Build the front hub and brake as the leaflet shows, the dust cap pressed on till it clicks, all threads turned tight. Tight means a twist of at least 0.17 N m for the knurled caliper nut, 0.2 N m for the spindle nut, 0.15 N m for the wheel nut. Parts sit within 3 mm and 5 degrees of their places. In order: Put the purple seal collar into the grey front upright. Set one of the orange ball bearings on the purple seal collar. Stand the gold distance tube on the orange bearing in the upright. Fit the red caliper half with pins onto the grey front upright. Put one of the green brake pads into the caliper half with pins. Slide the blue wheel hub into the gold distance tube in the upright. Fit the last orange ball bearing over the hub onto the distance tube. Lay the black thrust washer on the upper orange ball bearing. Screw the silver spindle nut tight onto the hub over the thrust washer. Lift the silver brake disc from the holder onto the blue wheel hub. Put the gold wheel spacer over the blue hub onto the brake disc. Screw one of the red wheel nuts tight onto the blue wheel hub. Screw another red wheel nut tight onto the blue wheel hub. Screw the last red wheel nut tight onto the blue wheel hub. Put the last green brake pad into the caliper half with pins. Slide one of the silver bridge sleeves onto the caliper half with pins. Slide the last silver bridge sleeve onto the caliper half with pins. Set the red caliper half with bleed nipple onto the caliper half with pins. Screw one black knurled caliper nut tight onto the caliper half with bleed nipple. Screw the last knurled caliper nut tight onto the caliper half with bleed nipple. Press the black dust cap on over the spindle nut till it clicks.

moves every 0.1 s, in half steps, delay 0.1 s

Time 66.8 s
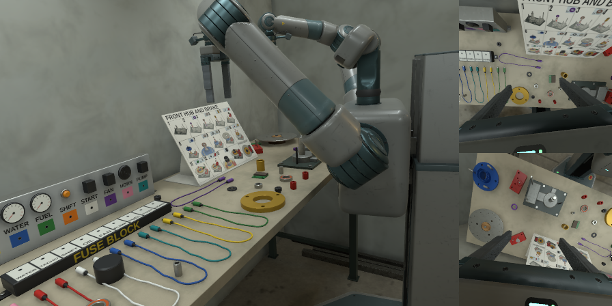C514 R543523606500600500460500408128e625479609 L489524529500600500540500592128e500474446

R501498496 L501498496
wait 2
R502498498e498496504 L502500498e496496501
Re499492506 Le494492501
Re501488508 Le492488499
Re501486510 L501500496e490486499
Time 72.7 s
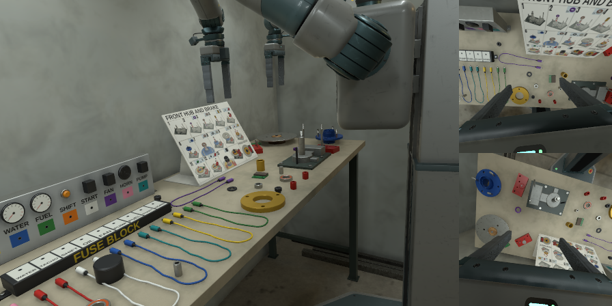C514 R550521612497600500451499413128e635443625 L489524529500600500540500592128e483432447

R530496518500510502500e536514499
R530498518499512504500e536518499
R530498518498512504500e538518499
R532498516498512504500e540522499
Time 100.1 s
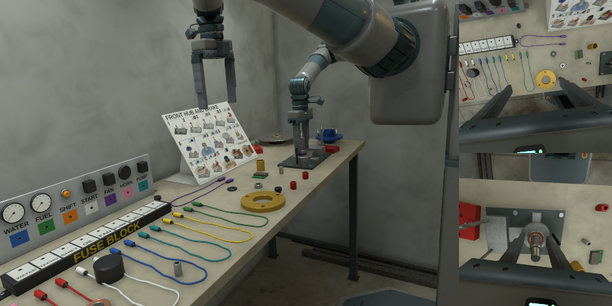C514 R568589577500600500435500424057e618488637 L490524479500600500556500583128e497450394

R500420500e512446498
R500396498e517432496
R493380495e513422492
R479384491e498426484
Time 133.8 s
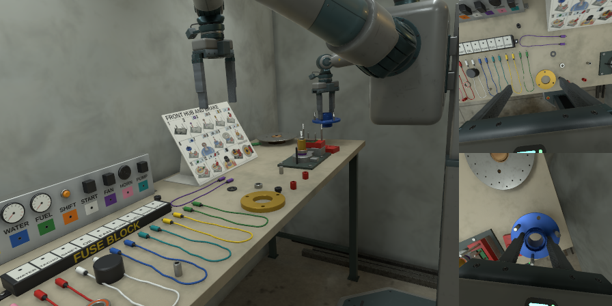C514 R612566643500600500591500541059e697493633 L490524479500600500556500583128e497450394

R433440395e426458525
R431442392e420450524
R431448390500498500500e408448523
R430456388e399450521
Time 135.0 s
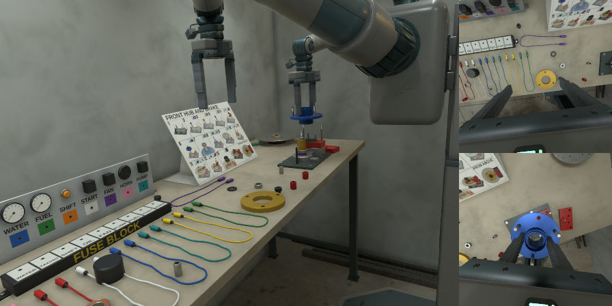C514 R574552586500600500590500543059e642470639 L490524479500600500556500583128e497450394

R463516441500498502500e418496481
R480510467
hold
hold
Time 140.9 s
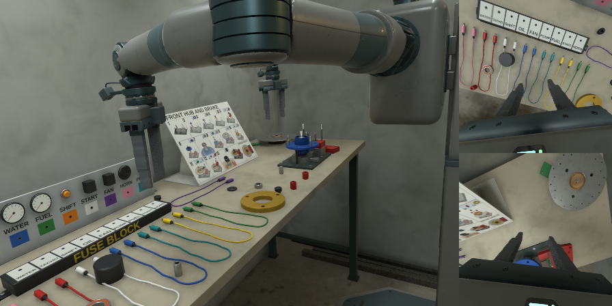C514 R548558626501600499590500543069e631476638 L450560422500600501514499599065e509488361

L464556389500478502500
L464556389498478502500
L464556389498478502500
L464556389498478502500
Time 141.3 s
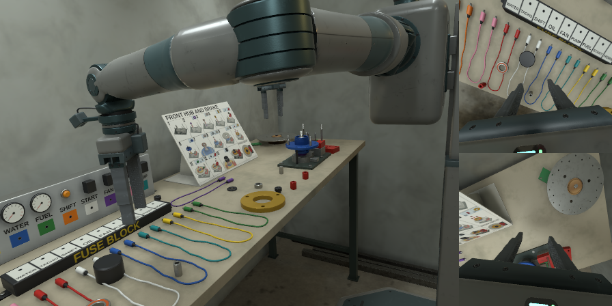C514 R546558628500600500590500543069e630477638 L443570402500600501501499600065e514494355

L464556389500478502500
L465554393500480502500
L468550399500482502500
L476540420498484502500
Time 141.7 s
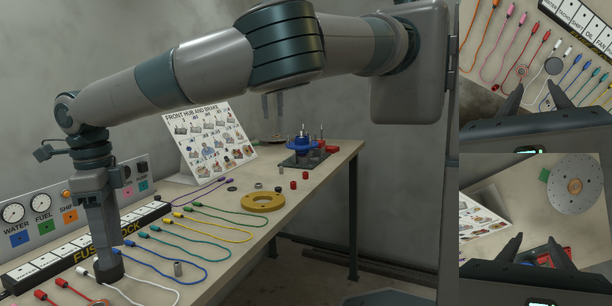C514 R546558628500600500590500543069e630477638 L438580384500600501489499599065e516496354

L483530445498488502500
L492516471
L498506488
hold
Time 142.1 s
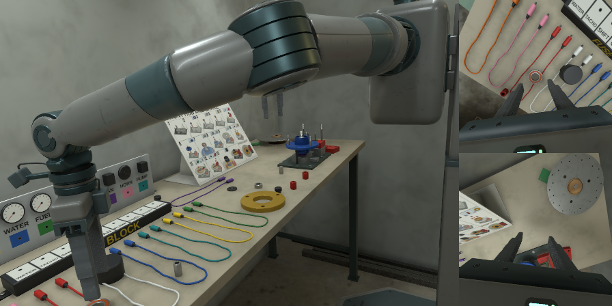C514 R546558628500600500590500543069e630477638 L434587372500600500481499598065e515496355

hold
L504496501500500500500
L502500500
L500510502
L498524504
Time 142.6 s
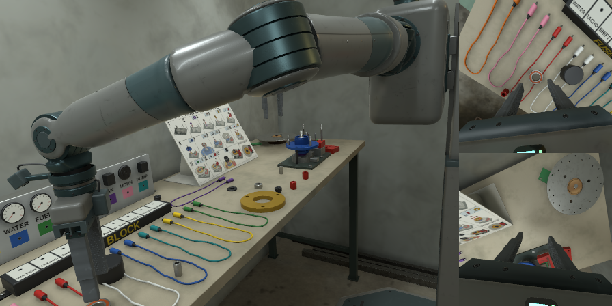C514 R546558628500600500590500543069e630477638 L434587372500600500481500598065e515496355

L498540504
L499550504
L502548502e482512518
L504538501500500500500e486514514
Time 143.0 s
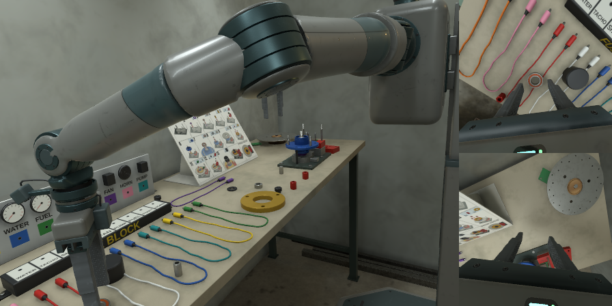C514 R546558628500600500590500543069e630477638 L433595373500600500481500598065e512497357

L502522500
hold
hold
L504496501
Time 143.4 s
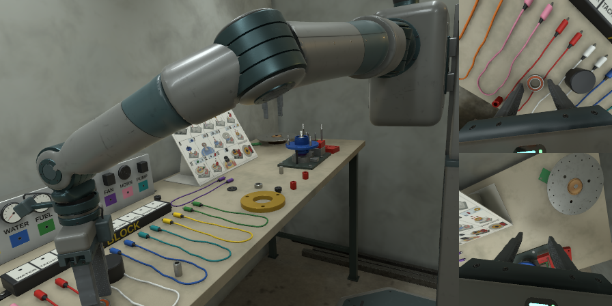C514 R546557628500600500590500543069e630477638 L433599373500600500481500598065e511498359

hold
L504496501500500500460
L502496500500500500460
L502496500500500500460
L502498500500500500490
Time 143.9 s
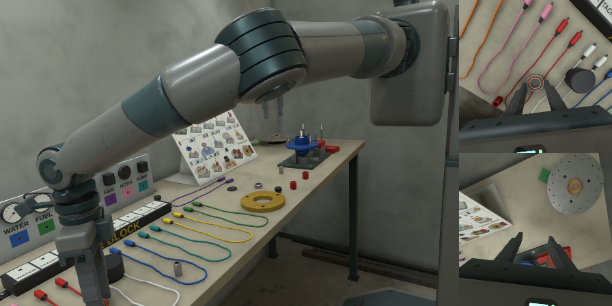C514 R546558628500600500590500543069e630477638 L433599373500600500481500598045e511498359

L504494501500500500490
L504476501500500500490
L504452502
L503418506
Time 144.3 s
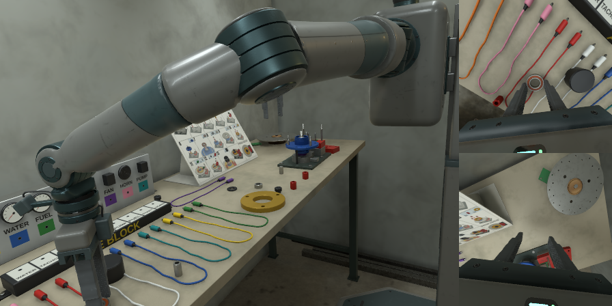C514 R546558628500600500590500543069e630477638 L433597372500600500481500598045e511498358

L510398517
L524408549
L540434586
L548462613
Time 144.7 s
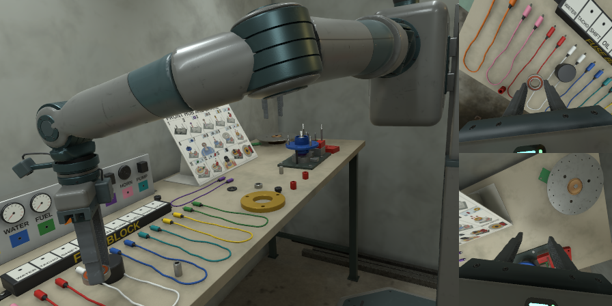C514 R546557628500600500590500543069e630477638 L435582378500600500481500598045e515497354

L553478624500500500500
L554484628
L556486628
L559486626
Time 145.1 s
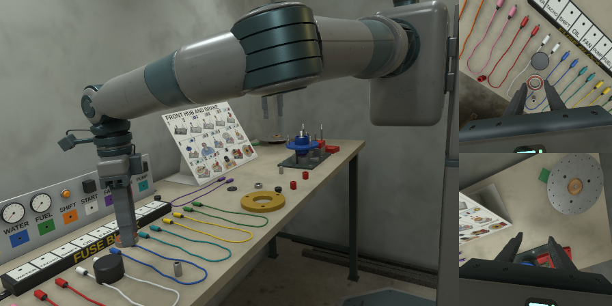C514 R546558628500600500590500543069e630477638 L443578399499600499481500598045e516497354

L559486626
L561486627e461482537
L565488625e458478543
L569488622
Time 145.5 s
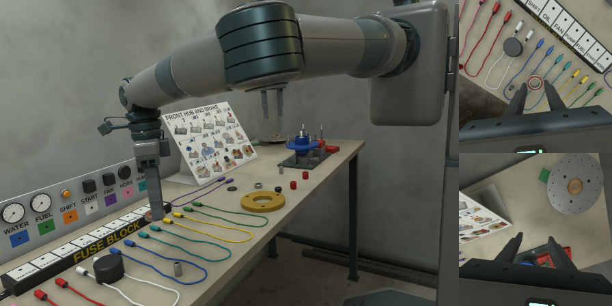C514 R546557628500600500590500543069e630477638 L453576422499600499481500598045e511495358

L574486616
L578486613
R502498500 L583486611
L587486610e451480566
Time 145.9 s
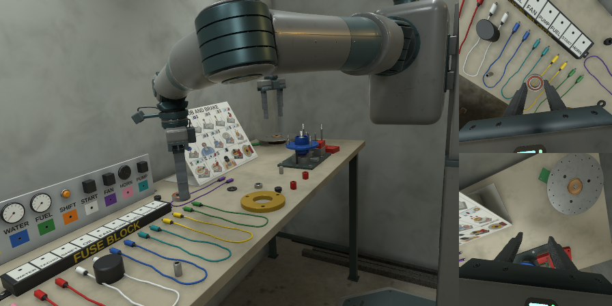C514 R546558628500600500590500543069e630477638 L466574443499600500481500598045e504492366

L587486608e448480576
L587486608e447478584
L587486608e446478594
L587488606e447478600
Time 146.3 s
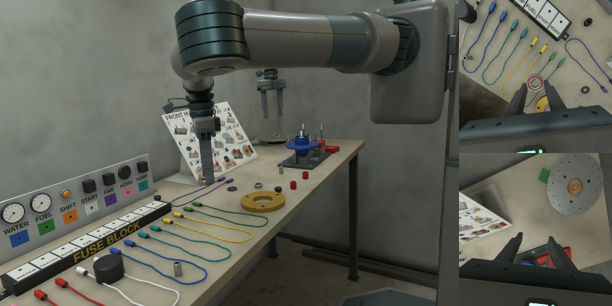C514 R546558628500600500590500543069e630476638 L481572462499600500481500598045e495489378

L587486606e450478611
L587488606e453478619
L587486608
L587484608
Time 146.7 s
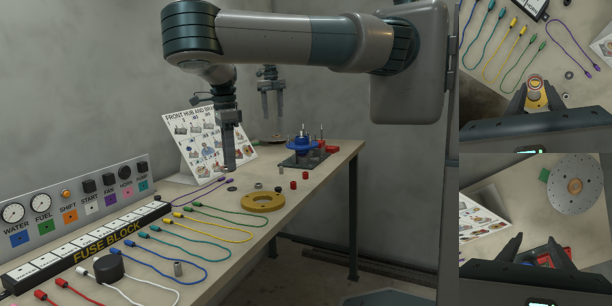C514 R546558628500600500590500543069e630477638 L496570481499600500481500598045e486485397

L587486608
L587488606e478484644
L587488606e487482650
L585486606e497484651
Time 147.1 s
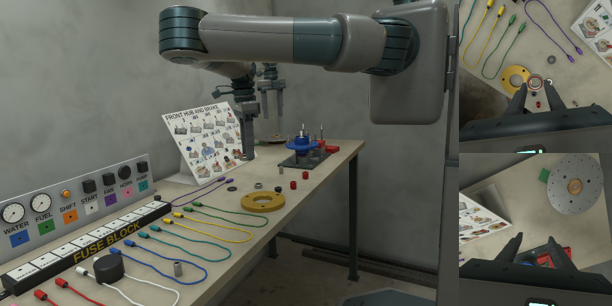C514 R546558629500600500590500543069e630477638 L511568501499600500481500598045e480481421

L585486606e505486648
L585486606
L585486608
L587486606
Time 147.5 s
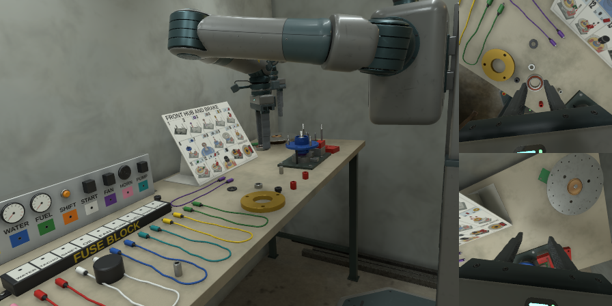C514 R546558629500600500590500543069e630477638 L525566520499600499481500598045e480478448

L587488606e539492636
L586488604
L585486606
L585486606
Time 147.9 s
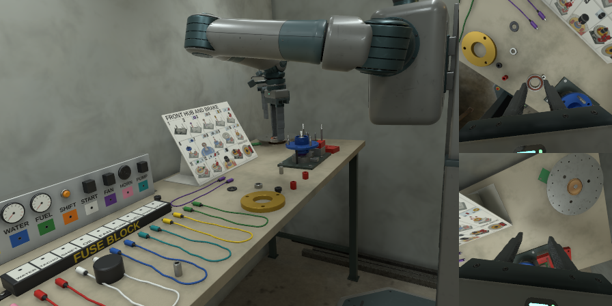C514 R547558629500600500590500543069e630477638 L540564540500600499481501598045e486477474

L586488604
L586488604
L584488603e577502607
L582490601e580500599
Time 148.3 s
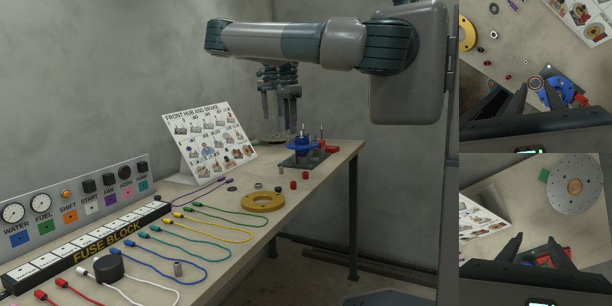C514 R547558629500600500590500543069e630477638 L555562559500600499481501598045e498477496

L577494594
L561502574
L542510550
L521510525
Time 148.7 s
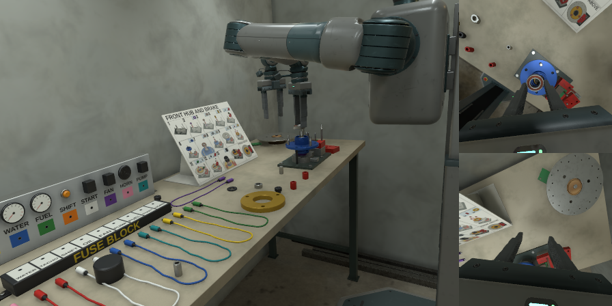C514 R547558629500600500590500543069e630476638 L568562575500600499481501598045e512477512

hold
L502498500
hold
hold
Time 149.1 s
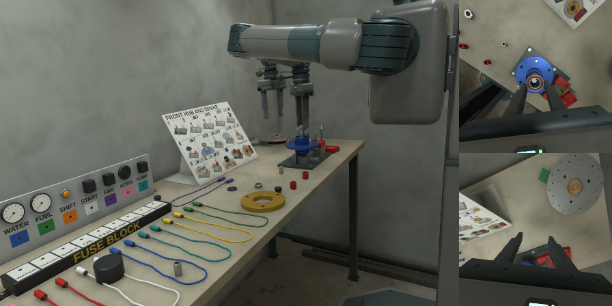C514 R546558629500600500590500543069e630476638 L570563578500600500481500598045e515479515

hold
hold
L499498496
L497498496
hold
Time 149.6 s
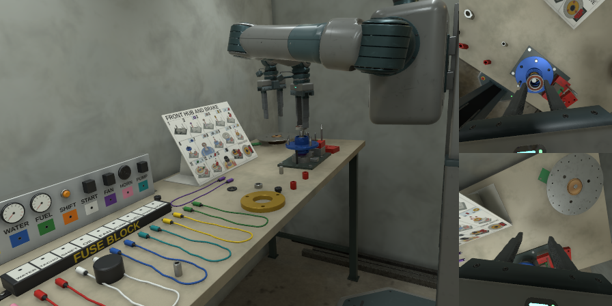C514 R547558629500600500590500543069e630476638 L570563578500600500481500598045e515479515

hold
hold
L502504496
L503512494
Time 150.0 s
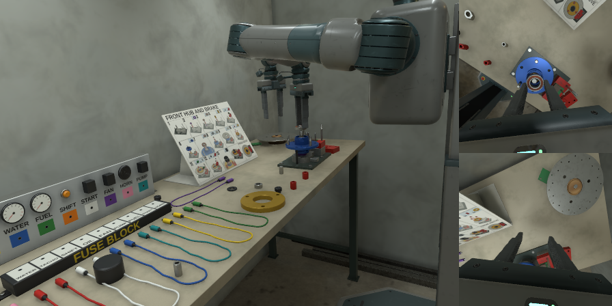C514 R547558629500600500590500543069e630477638 L569563578500600500481500598045e514479515

L501518494
L501518496
L501524496
L501530496
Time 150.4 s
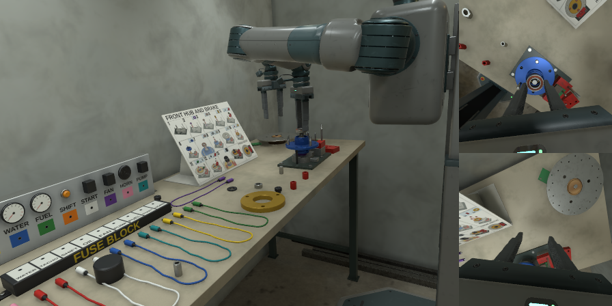C514 R547558629500600500590500543069e630477638 L569566577500600500481500598045e514480515

L501532496
L500524498
L500514498
hold
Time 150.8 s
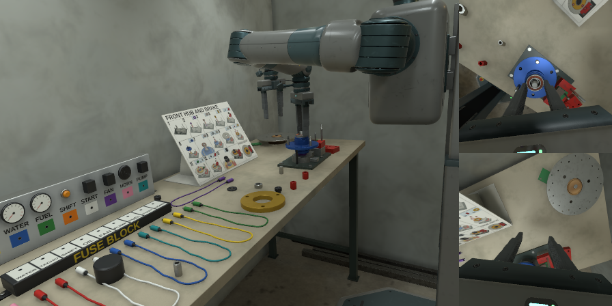C514 R547558629500600500590500543069e630476638 L569572577500600500481500598045e514484516

hold
hold
L500498498500500500512
hold
hold
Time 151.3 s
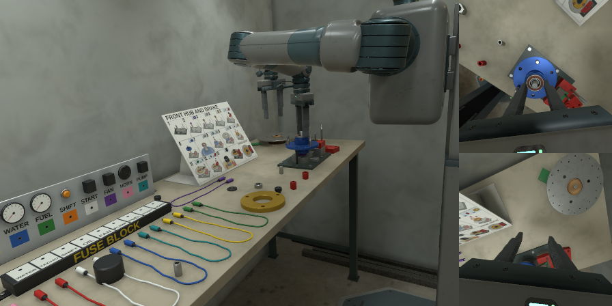C514 R547558629500600500590500543069e630477638 L569572577500600500481500598053e514484516

hold
L501496496
L501488496
L501482496
L500484498
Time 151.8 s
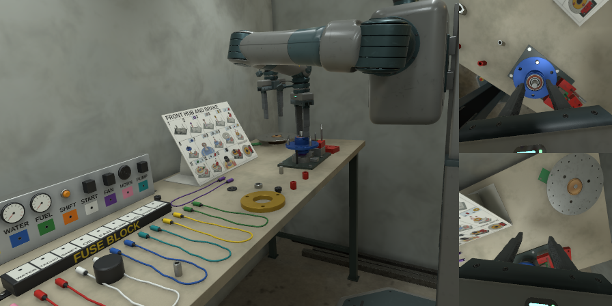C514 R547558629500600500590500543069e630477638 L569572577500600500481500598057e514484516

hold
L500496498
hold
hold
L501498496500500500463
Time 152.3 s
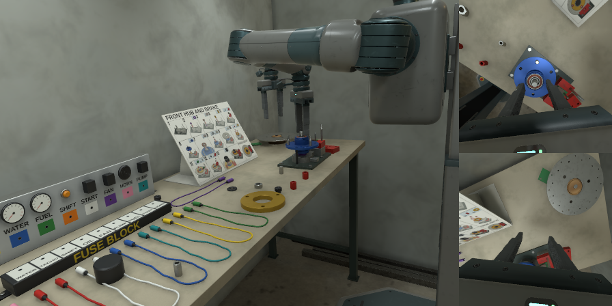C514 R547558629500600500590500543069e630477638 L569570577500600500481500598057e514483516

hold
hold
hold
L498498498
L491500495
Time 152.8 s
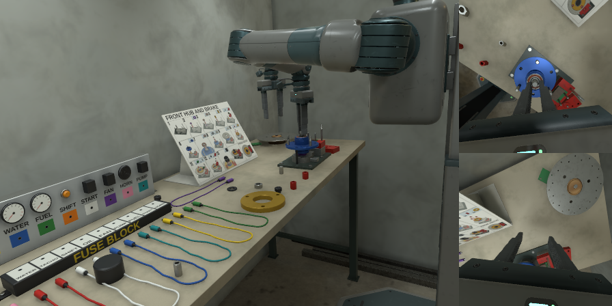C514 R547558629500600500590500543069e630477638 L569570577500600500481500598020e514483516

L489504495
L491510495
L497512496
L500512498
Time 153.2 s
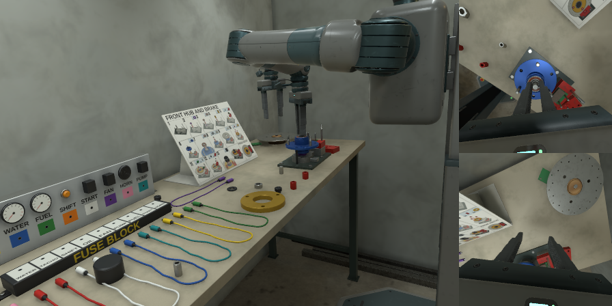C514 R547558629500600500590500543069e630477638 L568571577500600500481500598020e513484515

L502508498
hold
hold
L501482496
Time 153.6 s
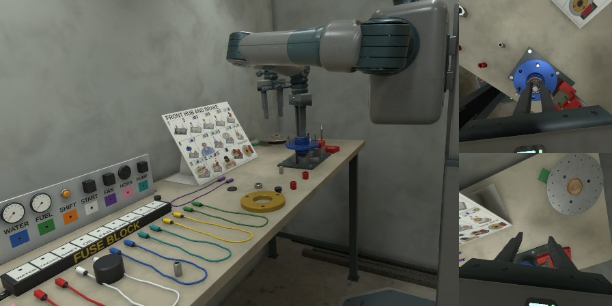C514 R547558629500600500590500543069e630476638 L568573577500600500481500598020e513485515

L501460496
L497426494
L490408487
L462420463
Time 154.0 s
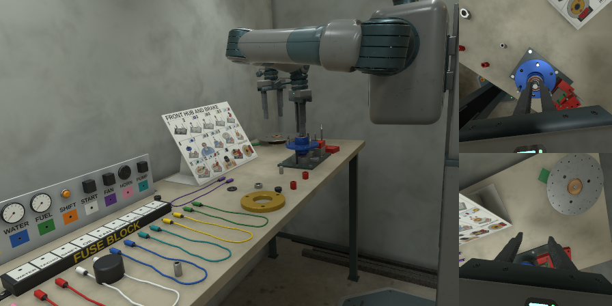C514 R547558629500600500590500543069e630477638 L567567577500600500481500598020e513481514

L433450439
L411480420
L404496415e427492408
L408504418
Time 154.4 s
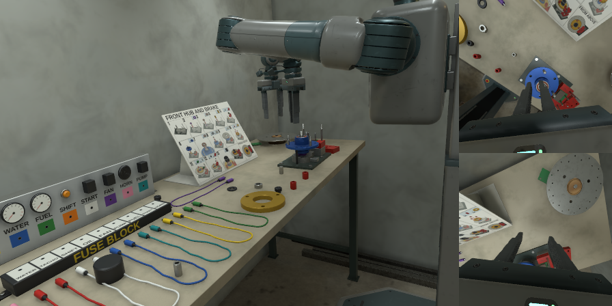C514 R547558629500600500590500543069e630477638 L558556568500600500481500598020e504475503

L417504423
L433504437
L450504451
L471502472
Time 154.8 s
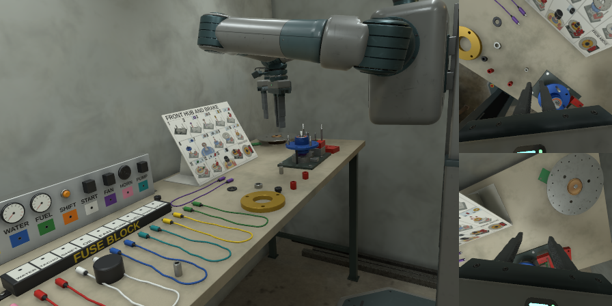C514 R547558629500600500590500543069e630477638 L543557555500600500481500598020e493474487

hold
hold
hold
hold
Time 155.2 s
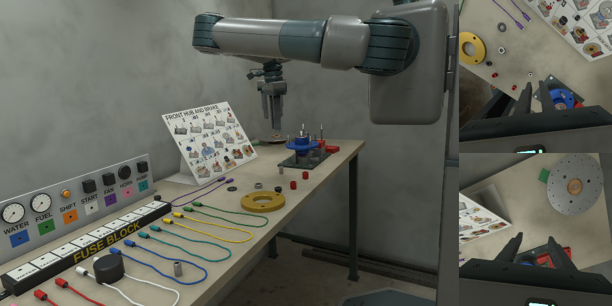C514 R547558629500600500590500543069e630477638 L539558552500600500481500598020e491475483

hold
B500494500
B500482500
B499469501
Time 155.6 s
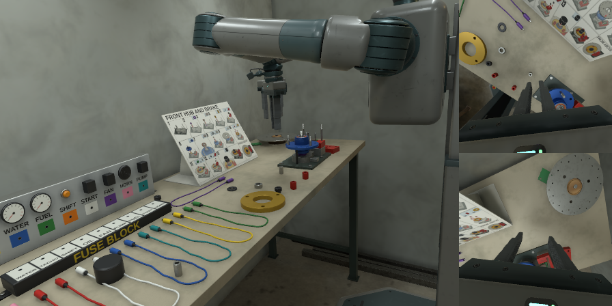C514 R547558629500600500590500543069e631477639 L539558552500600500481500598020e491475484

B499459500
B499450500
B499443500
B499439500
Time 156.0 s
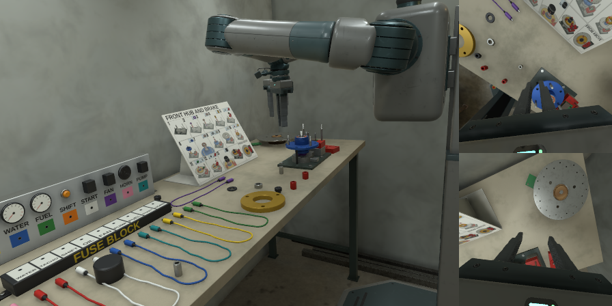C514 R556558643500600500590500543069e640477652 L549558565500600500481500598020e501475498

B499438500
B499439500
B499443500
B499450500
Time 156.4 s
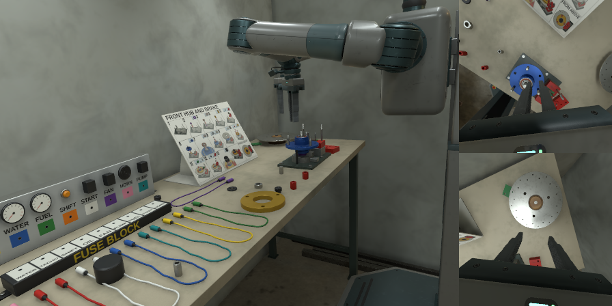C514 R570558662500600500590500543069e655477674 L563558585500600500481500598020e516475519

B499460500
B499470500
B500482500
hold
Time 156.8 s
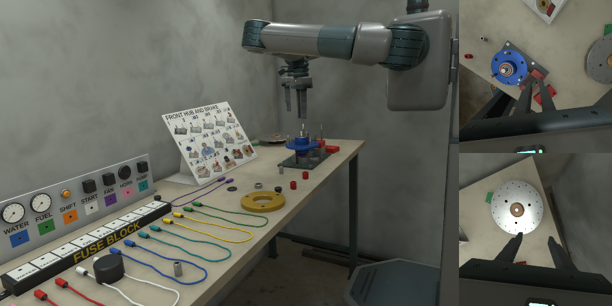C514 R583558680500600500590500543069e666476689 L575558603500600499481501598020e527475534

hold
hold
hold
hold
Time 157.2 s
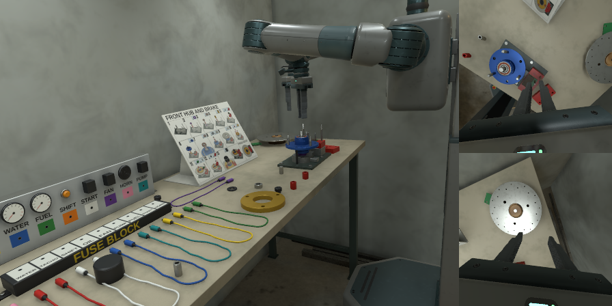C514 R583558680500600500590500543069e666476690 L575558603500600500481500598020e528475535

hold
hold
hold
hold
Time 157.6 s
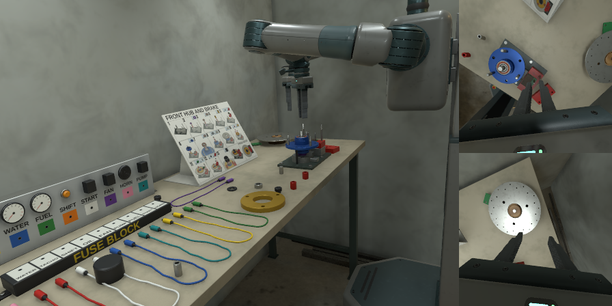C514 R583558681500600500590500543069e667477691 L576558604500600500481500598020e528475536

hold
hold
hold
L488502484500500500534
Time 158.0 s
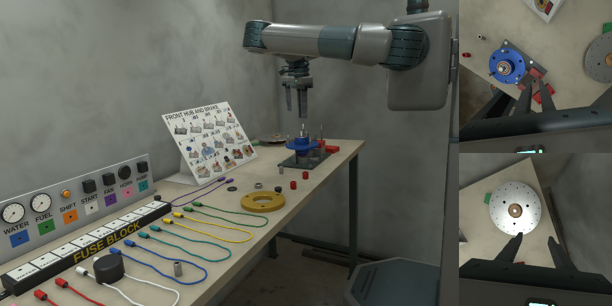C514 R583558681500600500590500543069e667477691 L576558604500600500481500598020e528475535

L472506466
L451510443
L437514427
L424518414
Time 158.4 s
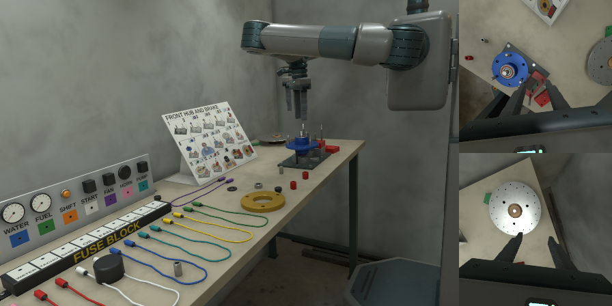C514 R583558681500600500590500543069e667477691 L572559599500600500481500598054e525476530

L419520407e462518388
L415522405e468516385
L415522405e474516384
L415524407e479520380
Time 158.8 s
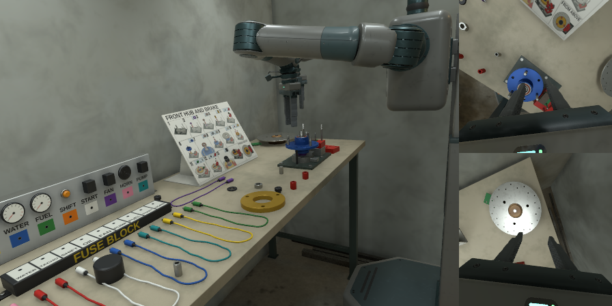C514 R583558681500600500590500543069e667477691 L557562584500600500481500598054e518478510

L415524407e485522381
L415526407e491524382
L415526407e498522389
L415528407e504524392
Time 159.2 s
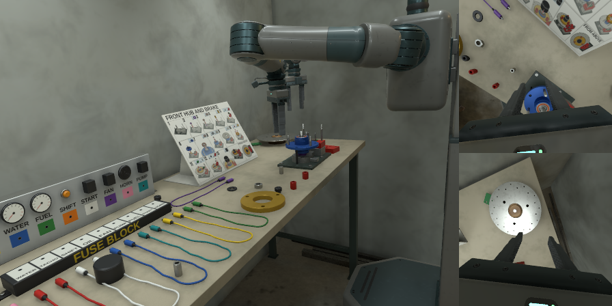C514 R583558681500600500590500543069e667477691 L542567567500600500481500598054e515482488

L417530407e508524392
L417530407e513522401
L417530407
L417530407
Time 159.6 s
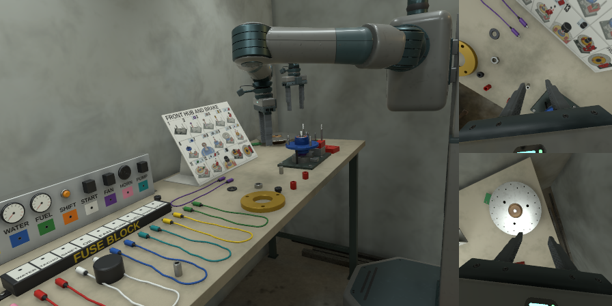C514 R583558681500600500590500543069e667477691 L527572551500600500481500598054e517486468

L417528409
L417530409
L415530409e523514432
L415530407
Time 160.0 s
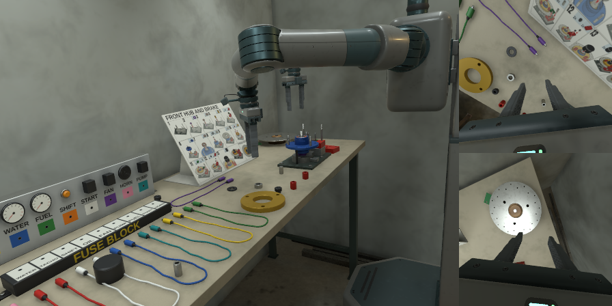C514 R583558681500600500590500543069e667477690 L514577536501600500481500598054e521490452

L419532409
L429540420
L444548436
L465552461
